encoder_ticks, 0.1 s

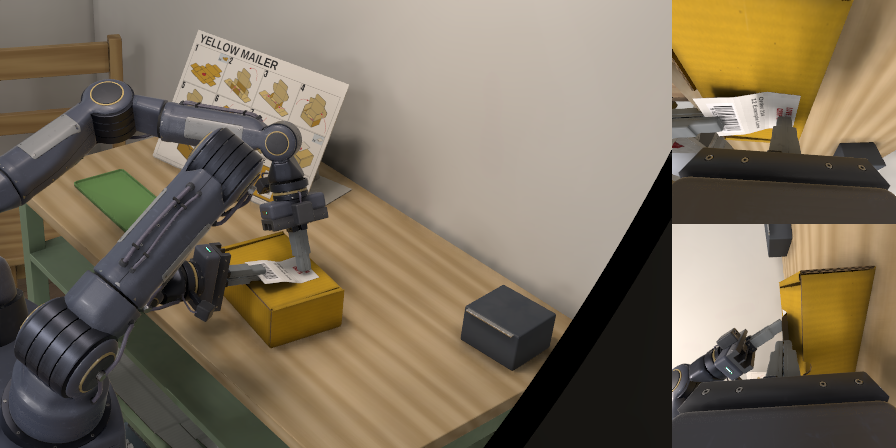R joints -19 60 15 128 37 -96 -116, 491 -51 100, 98 -11 -17, -17 2 -98, 0. L joints 4 71 56 60 -49 71 -53, 581 -68 96, -5 -44 -90, 99 -11 0, 0. Torso joints 464. Base. Camera -441 -1342 1161, 56 65 -51, 78 -62 7
1834,2727,2218,3508,2467,952,725,0,2093,2856,2691,2735,1487,2853,1449,0,464,0,0,2048

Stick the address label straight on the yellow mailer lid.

1833,2725,2219,3511,2470,950,724,16,2092,2860,2688,2734,1485,2851,1449,0,463,0,0,2048
